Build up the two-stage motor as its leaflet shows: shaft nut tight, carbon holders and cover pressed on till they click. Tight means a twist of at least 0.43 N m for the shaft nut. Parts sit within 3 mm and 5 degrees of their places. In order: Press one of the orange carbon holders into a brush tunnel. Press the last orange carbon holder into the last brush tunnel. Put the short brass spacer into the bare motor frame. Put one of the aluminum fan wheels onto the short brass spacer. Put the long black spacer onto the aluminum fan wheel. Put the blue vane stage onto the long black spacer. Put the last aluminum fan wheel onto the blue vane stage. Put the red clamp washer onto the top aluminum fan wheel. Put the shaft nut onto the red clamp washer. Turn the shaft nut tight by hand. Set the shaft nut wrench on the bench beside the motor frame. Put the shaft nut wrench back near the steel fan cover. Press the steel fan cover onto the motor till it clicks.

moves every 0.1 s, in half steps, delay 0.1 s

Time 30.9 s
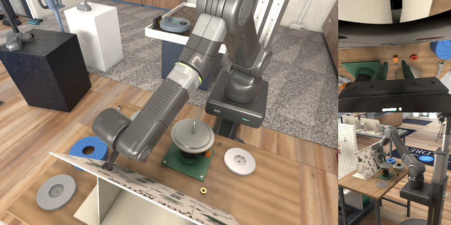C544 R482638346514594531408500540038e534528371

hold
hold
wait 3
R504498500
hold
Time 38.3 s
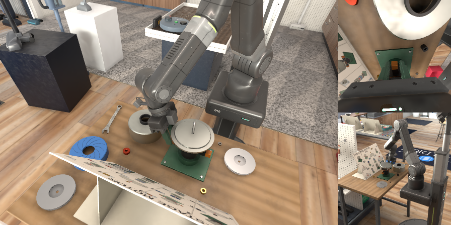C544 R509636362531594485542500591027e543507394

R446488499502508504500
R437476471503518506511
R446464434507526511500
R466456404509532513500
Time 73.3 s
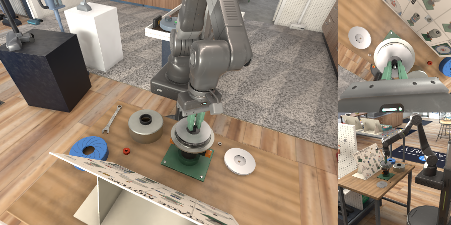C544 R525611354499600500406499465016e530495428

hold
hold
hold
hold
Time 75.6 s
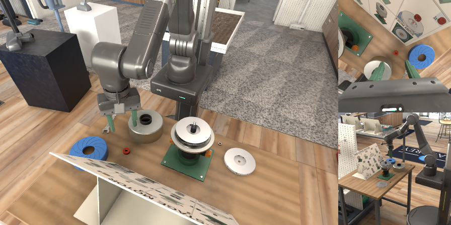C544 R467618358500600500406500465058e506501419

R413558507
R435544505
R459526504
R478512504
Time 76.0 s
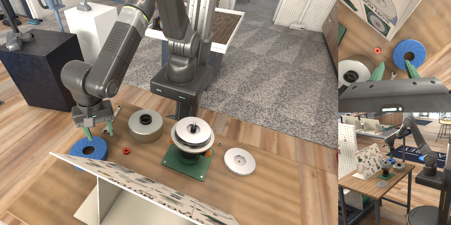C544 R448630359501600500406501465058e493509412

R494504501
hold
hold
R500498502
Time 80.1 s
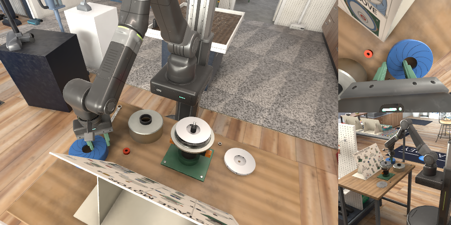C544 R446642359500600500406500465044e489515406

R550408507
R571406511
R585412513
R591418511
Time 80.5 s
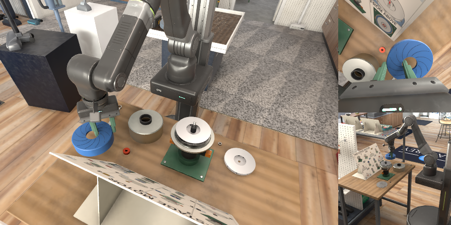C544 R456623360500600500406500465044e499504417

R597426510
R603432511
R608436509
R608438507500500500500
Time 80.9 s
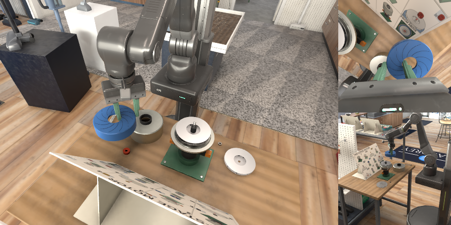C544 R477607363500600500406500465044e512495430

R610444503
R613450499
R615458494
R616464488
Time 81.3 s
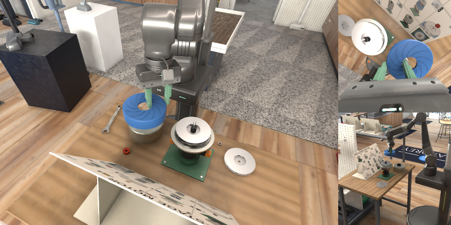C544 R500594363499600500406499465044e522490441

R619474480
R615486478
R596510482
R572530487
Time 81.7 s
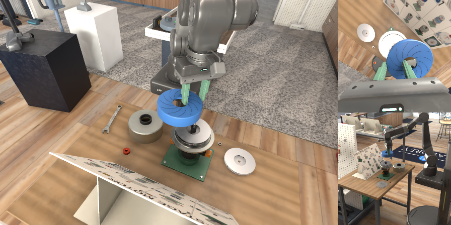C544 R525589360499600500406499465044e528490443

R537534492
R510524497
R500514502
R500508502
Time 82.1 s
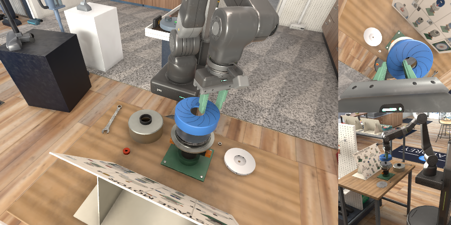C544 R535595358500600500406500465044e532491439

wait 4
R498498502
hold
hold
hold
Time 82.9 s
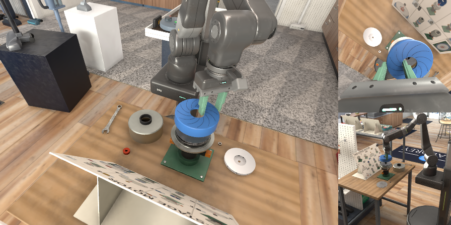C544 R535596358500600500406500465044e532491438

hold
hold
R498498504
hold
R498498502
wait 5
R500514504
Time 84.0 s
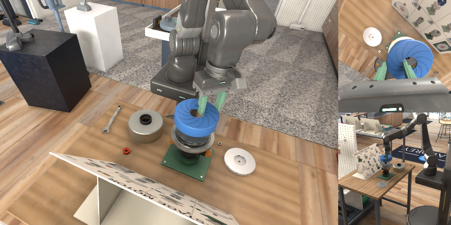C544 R535596358500600500406500465044e532491438

R502532504502500502500
R502542502
R500540502
R498532504
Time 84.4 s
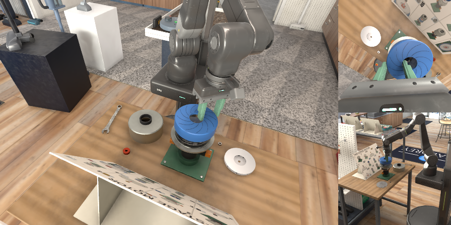C544 R536603358499600501406499465044e533493435

R498524504
R498514502
R498506500
hold
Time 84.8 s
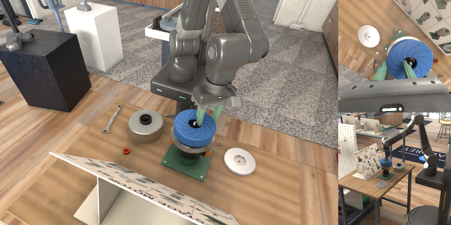C544 R535608358499600501406499465044e534494432

hold
R500498504
hold
hold
R500502502
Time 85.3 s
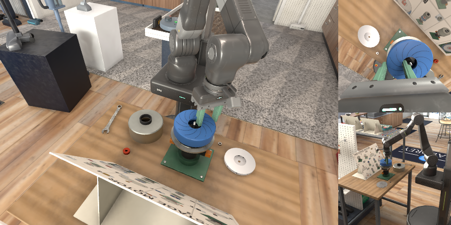C544 R535608358499600501406499465044e534494432

R500506502
R500508502
R498508502
R498508502
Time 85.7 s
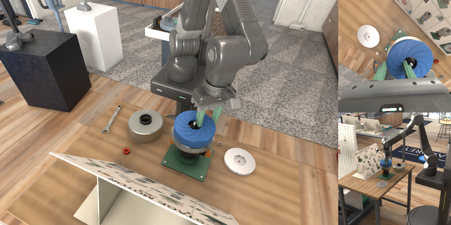C544 R535610358499600501406499465044e534494431

R500508502
R500508502
R500506502498500500510
R500504504500500500505
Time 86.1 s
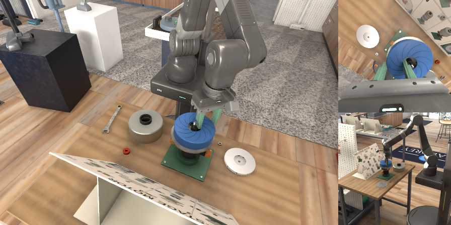C544 R535611358499600501406499465044e534495430

hold
R502500504
hold
hold
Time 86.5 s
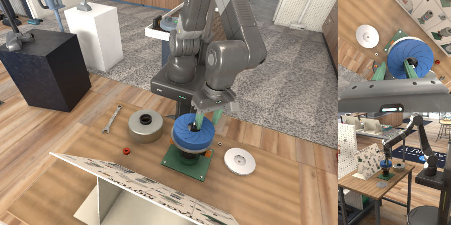C544 R536612358498600501406499465049e534495430

hold
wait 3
R500484502
R500468502
R500454502
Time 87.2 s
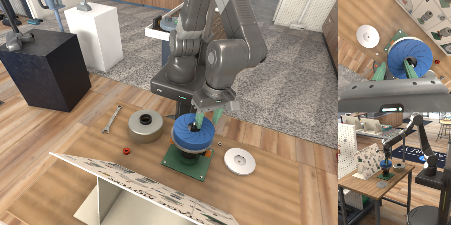C544 R536610358499600501406499465049e534495430

R504448500
R523450492
R548462483
R571502473
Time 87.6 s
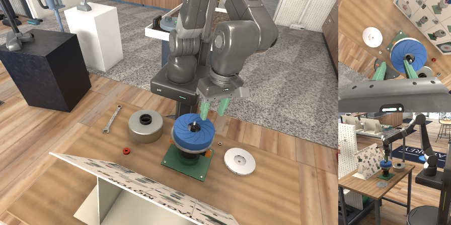C544 R539600357499600501406499465049e534493435

R581546470498500500500
R573582473
R556600482
R542610486500500498500
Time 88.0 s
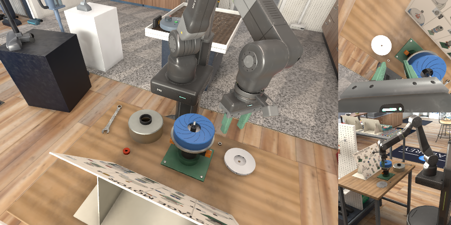C544 R555611351499600500406499465049e542497427

R531610489
R523594492498500498500
R517570496
R510542499
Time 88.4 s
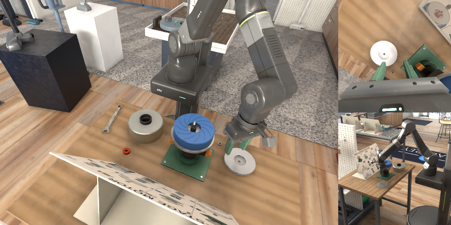C544 R562633348499600500406500465049e550507413

R506522501
R502508500
hold
hold
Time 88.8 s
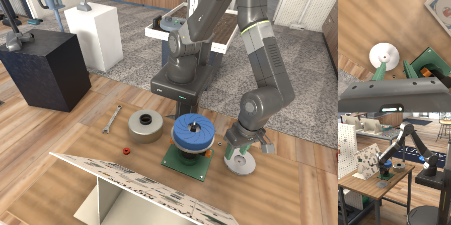C544 R563638348500600500406500466049e553510409

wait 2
R500530502
R500560500500500498500
R500560500
R498540500
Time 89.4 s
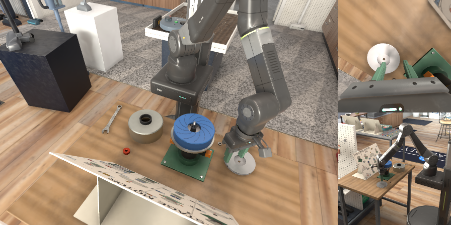C544 R563645348500600500406500465049e554514405

R498522502
R500510502
hold
hold
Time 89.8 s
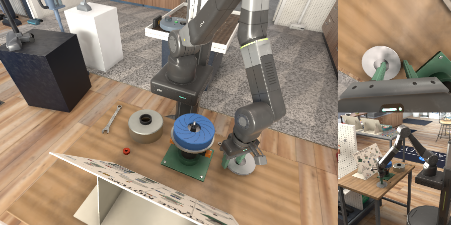C544 R563651347500600500406501466049e555517402

R500498502500500500460
R500500502500500500460
R500500502500500500460
R498500502
R498498502498500500467
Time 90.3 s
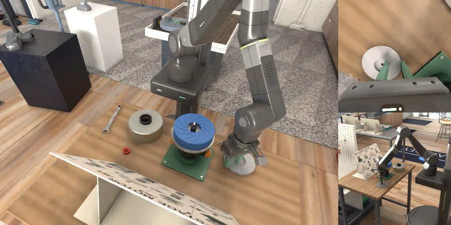C544 R563651348500600500406501466033e556518402

hold
R500500502500500500500
hold
hold
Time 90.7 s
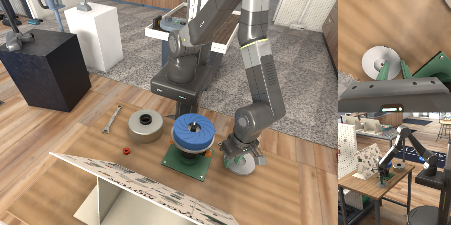C544 R563651348500600500406500466032e556518402

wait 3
R498478502
R498454502
R500428502500500498500
R502410502500500496500
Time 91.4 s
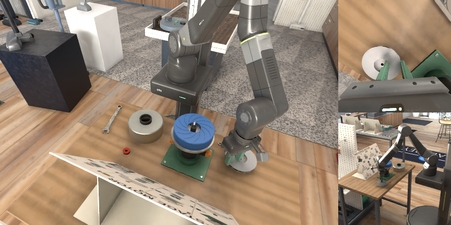C544 R563645348500600500406500466032e554515404

R500394502503500494500
R496384504503500494500
R479382504503500492500
R457388506503500492500
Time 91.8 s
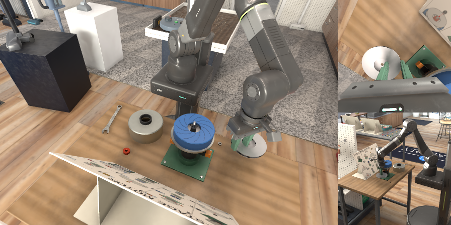C544 R563622348505600501406505466032e548505415

R431404507503500494500
R413420509503500494500
R398436510505500494500
R390448511505500494500
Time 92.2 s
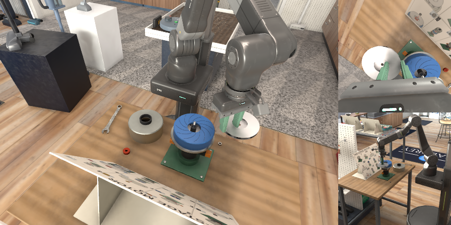C544 R547602349510599503407511466032e537497426

R386462511503500494500
R388476511503500494500
R406506511503500494500
R435532507
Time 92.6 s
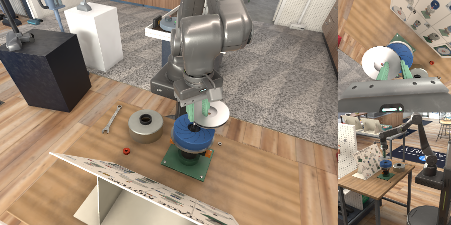C544 R523596351515599506407516466032e527494429

R467536505500500498500
R490526503
R498514502
R500508502
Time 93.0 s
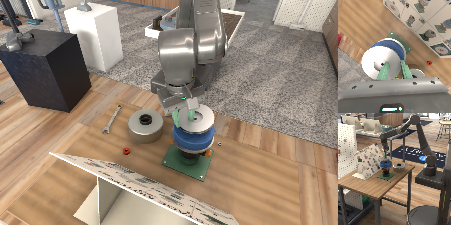C544 R517602351516598506408518466032e523496426

hold
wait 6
R500500502
R500504502502500500500
R500508502
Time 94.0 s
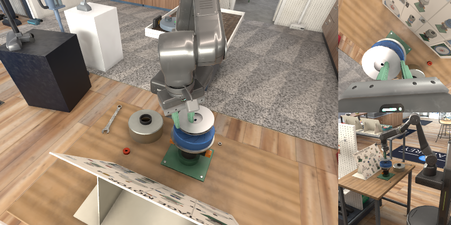C544 R517603351516598506408517466032e523496425

R500510502
R500508502
R500508502
R500508502
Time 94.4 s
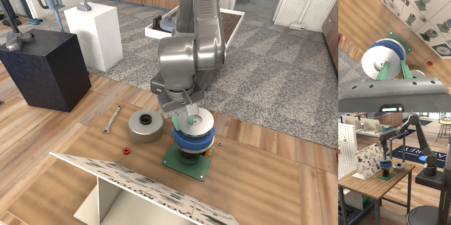C544 R517605351516598507408518466032e523497424

R500510502500502502500
R500508502497502506500
R500502502495500510500
R500502502495500512500
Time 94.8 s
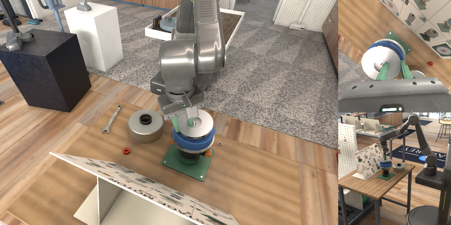C544 R517607351515599506407516467032e524497423

R500504502495500514500
R502506502494500516500
R502506502494500516500
R500500500501500494500
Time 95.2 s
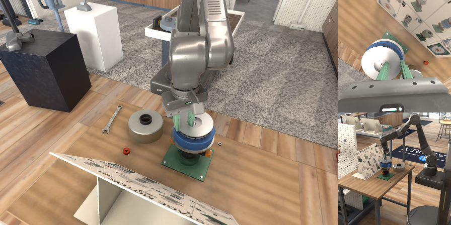C544 R517606351506600502406506466032e526496426

hold
R498500500502500496500
hold
hold
